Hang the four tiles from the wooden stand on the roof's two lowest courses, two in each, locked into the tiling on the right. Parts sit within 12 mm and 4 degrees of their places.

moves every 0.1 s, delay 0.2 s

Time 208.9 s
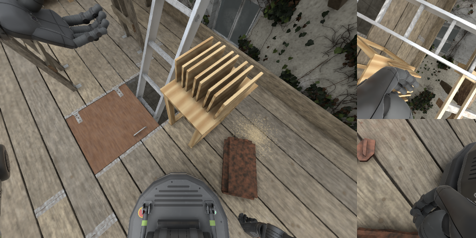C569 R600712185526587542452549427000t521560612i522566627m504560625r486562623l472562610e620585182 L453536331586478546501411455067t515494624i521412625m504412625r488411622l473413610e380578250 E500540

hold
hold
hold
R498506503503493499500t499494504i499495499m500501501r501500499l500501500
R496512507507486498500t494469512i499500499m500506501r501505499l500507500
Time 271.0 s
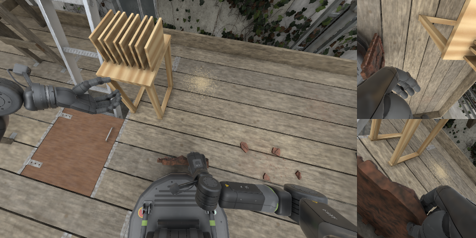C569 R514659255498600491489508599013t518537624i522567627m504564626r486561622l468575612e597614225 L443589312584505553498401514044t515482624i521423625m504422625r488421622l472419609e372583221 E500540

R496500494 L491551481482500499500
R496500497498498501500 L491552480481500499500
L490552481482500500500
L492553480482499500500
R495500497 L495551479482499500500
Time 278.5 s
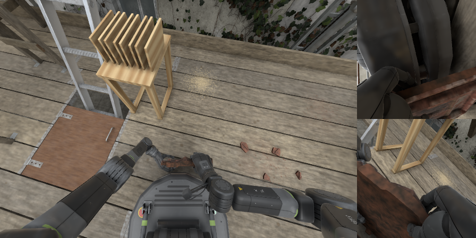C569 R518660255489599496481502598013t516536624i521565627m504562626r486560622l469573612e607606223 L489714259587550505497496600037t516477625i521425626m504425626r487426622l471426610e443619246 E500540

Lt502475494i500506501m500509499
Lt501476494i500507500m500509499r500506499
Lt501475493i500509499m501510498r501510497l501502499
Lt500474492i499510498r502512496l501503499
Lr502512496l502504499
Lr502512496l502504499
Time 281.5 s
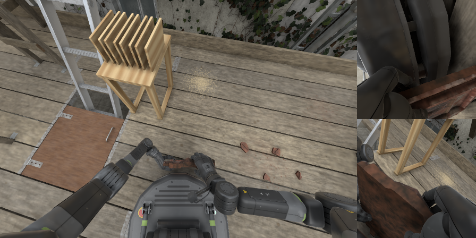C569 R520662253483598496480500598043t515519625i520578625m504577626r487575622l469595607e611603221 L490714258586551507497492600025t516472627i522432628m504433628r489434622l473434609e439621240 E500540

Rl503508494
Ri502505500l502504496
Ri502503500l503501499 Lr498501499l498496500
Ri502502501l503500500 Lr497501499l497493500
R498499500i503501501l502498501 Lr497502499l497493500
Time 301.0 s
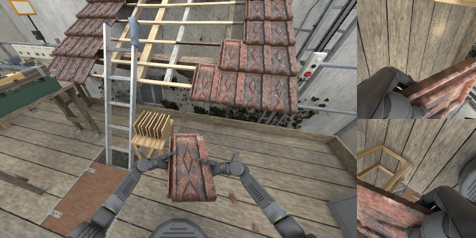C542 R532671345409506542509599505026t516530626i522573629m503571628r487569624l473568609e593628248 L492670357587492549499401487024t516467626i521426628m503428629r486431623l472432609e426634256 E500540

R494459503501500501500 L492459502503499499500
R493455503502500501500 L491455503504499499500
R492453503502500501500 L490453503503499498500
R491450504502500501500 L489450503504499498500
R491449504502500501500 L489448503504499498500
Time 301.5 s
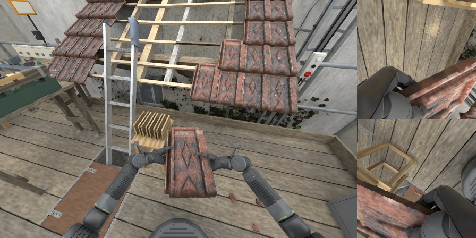C542 R529655346409505542509599508026t516530626i522573629m503571628r487569624l472568609e596626248 L489653358586491550499401484024t516467626i521426628m503428629r486431623l472432609e422633255 E500540

R490447504502500501500 L488446503504498498500
R490447504502500501500 L488446503504498498500
R489448504503500501500e502493520 L487448503505499498500
R488448505503500501500e501492522 L487447504505499498500
R488448505503500502500 L486447504505499498500
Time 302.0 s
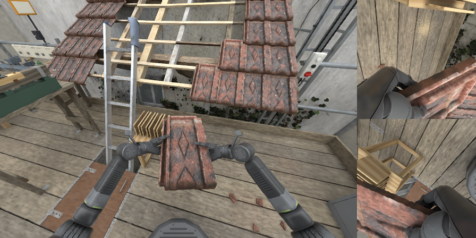C542 R524632348409503541509599514026t516530626i522573629m503571628r486569624l472568609e598623254 L484630360586488550499402479024t516467626i521426628m503428629r486431623l472432609e417631257 E500540

R487448505503500502500 L486447504505499498500
R487449505503499501500 L485449503505499499500e487489515
R486450505503499501500 L484449503505498499500e487488516
R485451505503500501500 L484450504505498498500
R485451505503500501500 L483450504505499498500
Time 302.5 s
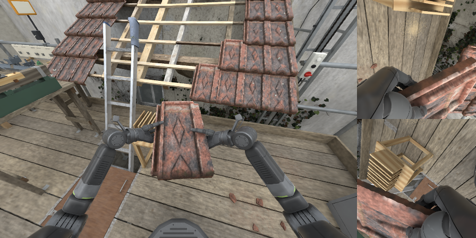C542 R518609351408500539509597521026t515530626i522573629m503571628r486569624l472568609e597620266 L477606362585484550499404471024t516467626i521426628m503428629r486431623l472432609e411626264 E500540

R484451505503500501500 L483450504505499498500
R484452506503499501500 L483451504505499499500
R483453506503499501500 L482452505505499499500
R484455506504499501500 L482454504505499499500
R484458505504500501500 L483457504505498498500
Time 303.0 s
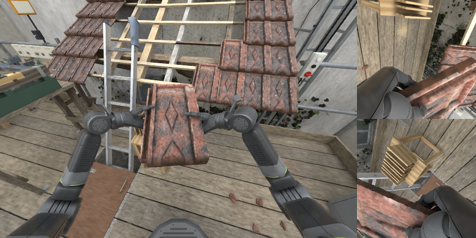C542 R510587355407497538509595528026t515531626i522572629m503571628r486569624l472568609e591614281 L469583364584480550499407464024t516467626i521426628m503428629r486431623l472432609e406619272 E500540

R486461505503500501500 L484461503505498498500
R486465504502499501500 L485464503504499498500
R488469504502499502500 L487468503504499499500
R493478502501500502500 L492477502
hold
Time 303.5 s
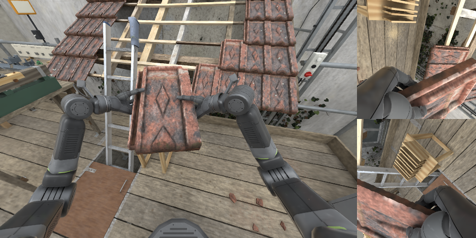C542 R501569358407495536509593536026t515531626i522572629m503571628r486569624l472568609e584605294 L460565367583476550499410457024t516467626i521426628m503428629r486431623l472432609e403611280 E500540

R502494498
hold
hold
B502500500
B506499499
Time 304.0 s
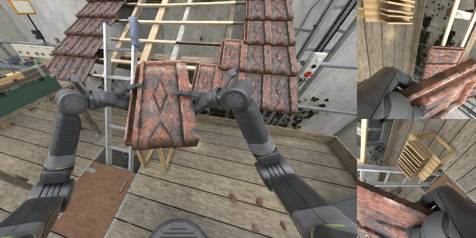C542 R500566359407494536508593537026t515531626i522572629m503571628r486570624l472569609e581603297 L459562368583475550500410455024t516467626i521427628m503428629r486431623l472432609e402608282 E500540

B514497497
L501496500 B523495495
B531493493
B538491493
R506496497 B544490491
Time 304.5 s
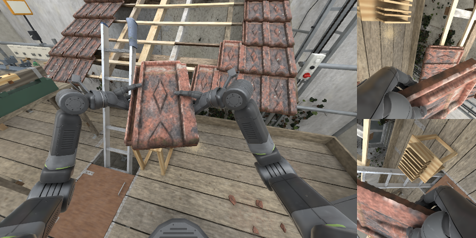C542 R500565359407494536509593537026t514531626i522572629m503571628r486570624l472569609e582603297 L459562368583474550499410455024t516467626i521427628m503428629r486431623l472432609e403609281 E500540

B549488490
B554487488
B559486488
B562486487
B563486487
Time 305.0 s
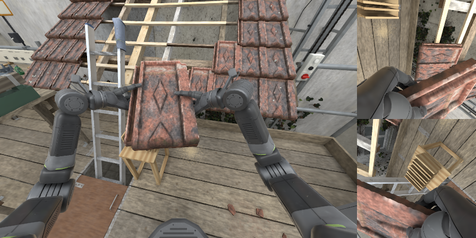C542 R500566359407494536508593537026t514531626i522572629m503571628r486570624l472569609e580603295 L459561368583475550500410455025t516467626i521427628m503428629r486431623l472432609e400608278 E500540

B564486486
B565485487
B563485487
B562485487
B559486487
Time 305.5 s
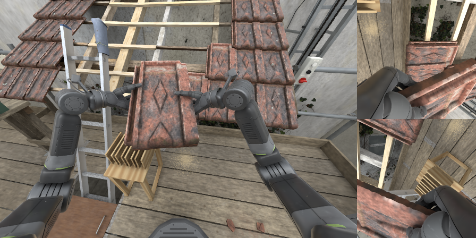C542 R500566359407494536508593537026t514531626i522572629m503571628r486570624l472569609e581603294 L459562368583475550499410456025t516467626i521427628m503428629r486431623l472432609e401608278 E500540

B555488489
B549489490
B544490491
B538491492
B531493494
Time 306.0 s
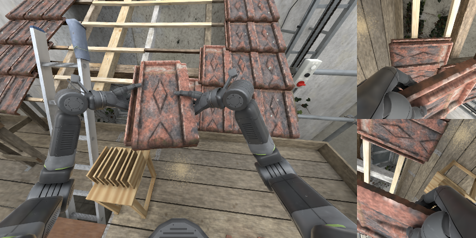C543 R500566358407494536508593537026t514531626i522572629m503571628r486570624l472569609e581603294 L459562367583475550499410456025t516467626i521427628m503428629r486431623l472432609e401608278 E500540

B523495495
L500496497 B515497497
B508498498
B505499499
B508500498
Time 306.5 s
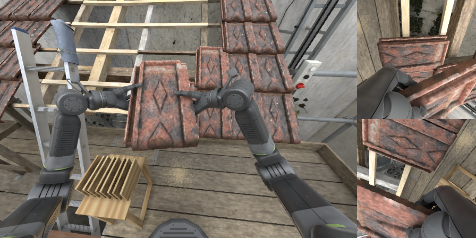C543 R500566358407494536508593537026t514531626i522572629m503571628r486570624l472569609e581603295 L459562367583475550500410456024t516467626i521427628m503428629r486431623l472432609e401608280 E500540

B516500497
B524499495
B532498493
B539497491
B546497490
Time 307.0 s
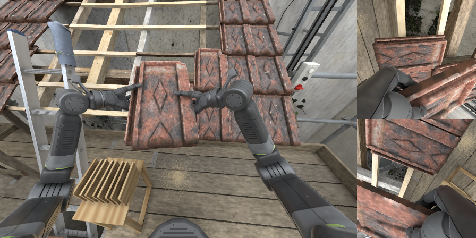C542 R500566360407494536508592537026t514531626i522572629m503571628r486570624l472569609e582603297 L459561368583475550499411455024t516467626i521427628m503428629r486431623l472432609e402608282 E500540

B551497489
B554497488
B558497487
B561496487
B564496486
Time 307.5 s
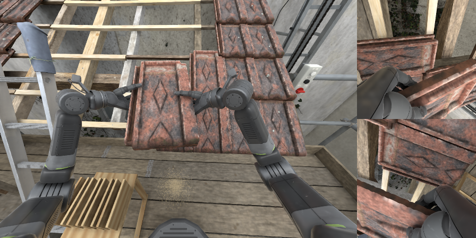C542 R500566359407494536508593537026t514531626i522572629m503571628r486570624l472569609e581603295 L459562368583475550499410456024t516467626i521427628m503428629r486431623l472432609e402608279 E500540

B564496486
B565496485
B564496486
B561497487
B558497487
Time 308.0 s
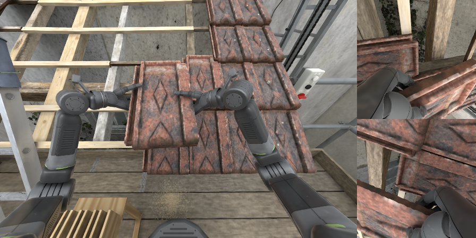C542 R500566359407494536508593537026t514531626i522572629m503571628r486570624l472569609e581603294 L459562368583475550499410456025t516467626i521427628m503428629r486431623l472432609e401608278 E500540

B554496488
B549496489
B543497490
B537498491
B530499493
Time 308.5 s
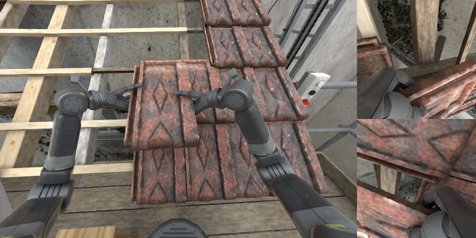C542 R500566358407494536508593537026t514531626i522572629m503571628r486570624l472569609e581603295 L459562367583475550499410456024t516467626i521427628m503428629r486431623l472432609e401608278 E500540

B523499495
B515499497
B507500499
hold
hold
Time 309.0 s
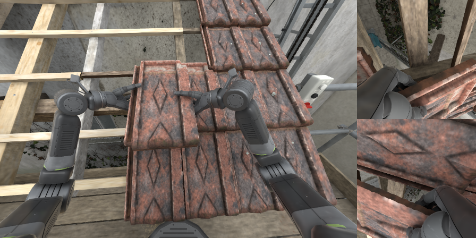C543 R500566358407494536508593537026t514531626i522572629m503571628r486570624l472569609e582603295 L459562367583475550499410456025t516467626i521427628m503428629r486431623l472432609e402608280 E500540

hold
hold
hold
hold
hold
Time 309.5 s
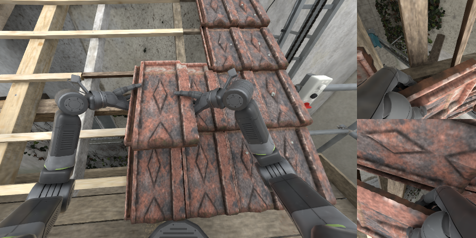C542 R500566359407494536508593537026t514531626i522572629m503571628r486570624l472569609e582603297 L459562368583475550499410455025t516467626i521427628m503428629r486431623l472432609e402608282 E500540

hold
hold
hold
R482493509502500500500 L483492509502500500500
R463490519503500500500 L464488520503500500500
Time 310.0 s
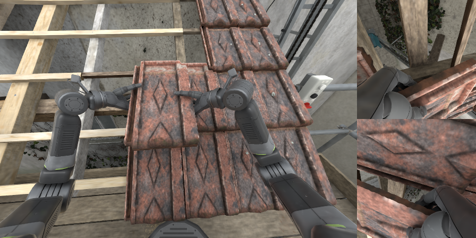C542 R500566359407494536508593537026t514531626i522572629m503571628r486570624l472569609e582603297 L459561367583475550499410455025t516467626i521427628m503428629r486431623l472432609e402608282 E500540

R450488525503500501500 L451486526504500500500
R449489524502501501500 L450487525504500499500
R451489523502501501500 L452486524504500499500
R454488522503501502500 L455485523504500499500
R458492523503500502500 L459489524504500500500
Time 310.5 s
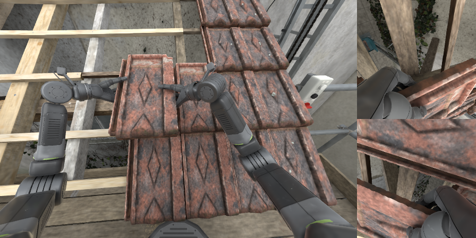C542 R481563369407493535509590542026t514531626i522572629m503571628r486570624l472569609e569598303 L440558378583473548500413451024t515467626i521427628m503428629r486431623l472432609e398603283 E500540

R462497525502500501500e467483508 L463495525
R472508524e479486506 L473507524502500499500
R484518522e493489504 L484517523
R495525519499501501500e499496502 L496524519
R501523516e498500499 L501522515
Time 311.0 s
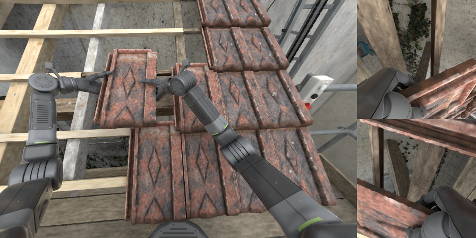C542 R461565383407490535508588547026t514531626i522572629m503571628r486570624l472569609e552591308 L421559392584471546500415447025t515467626i521427628m503428629r486431623l472432609e397593290 E500540

R502520510e496503498 L502519509499500498500
R501514505498500501500e495502498 L501514504497500497500
R501512501496500501500e495502498 L501511501495500497500l500502500
R501512499e496503497 L501511498495500497500l501503500
R502510493e499507495 L502509492l501504500
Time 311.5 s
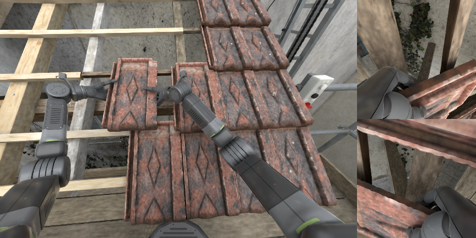C543 R460578390407490535508588546026t514531626i522572629m503571628r486570624l472569609e552592307 L419572399584471546498414449025t515467626i521427628m503428629r486430623l472431609e401594292 E500540

R503507488e503509494 L503506487t502476492l501505499
R503503489498501501500e502506496 L503501488i499513498l501507499
Re499501499
hold
hold
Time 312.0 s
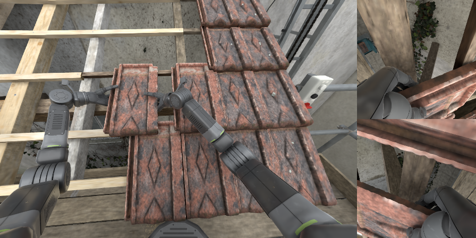C542 R460583388407490535508589545026t514530626i522572629m503571628r486569624l472569609e552596306 L419578397583471547497413451025t514468626i521428628m504429629r486430623l473432609e400598290 E500540

hold
R502500499t501513497i500494499m500495499r501495499l501496499
Rt500501500i500501500m500500501r500500501l500501500
Rt500499500m500501500r500501500
Rt500499500i500502500m500502500r500502499l500502500
Rt501499500i500502500m500502499r500502499l501502500
Rt501499499i500503499m500503499r500503500l501503500
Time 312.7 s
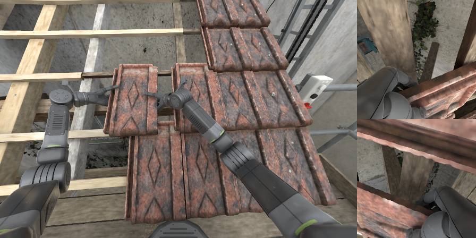C542 R460583388407490536507589545030t513528626i522573629m503572629r486571625l471570609e552596306 L419578397583471547497413451025t514468626i521428628m504429629r486430623l472432609e400598290 E500540

Rt502494499i499505498m501505499r501505499l501508500
Rt502489498i499507498m501508498r501507498l501512500
Rt501487498i499506498m501509498r501508498l501511500
Rt500493499i500502498m501505498r500504499l501505500
Ri500499499m500500499l500502500
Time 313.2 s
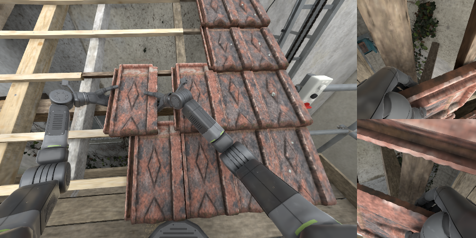C542 R460584388407490536507590544042t515521625i521578627m503578627r487576623l472579609e552596306 L419578397583471547497413451025t514468626i521428628m503429629r486430623l472432609e400598290 E500540

Rm500496500l500499500
Ri500499500r500499500l500498500
Rl500497500
hold
hold
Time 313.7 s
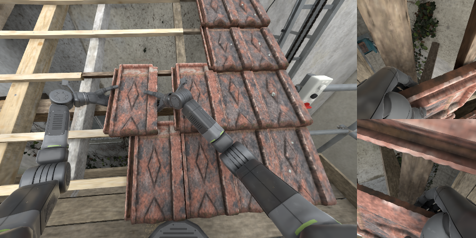C542 R460584388407490536507590544050t515514624i521580625m504579625r487580622l473583609e552596306 L419578397583471547497413451025t514468626i521428628m503429629r486430623l472432609e400598290 E500540

R503497500499498497500
R506496503497496491500
R509494506496494486500
R509494506495493484500
R508494506495493483500e494461514
R508494506495493483500e493457513
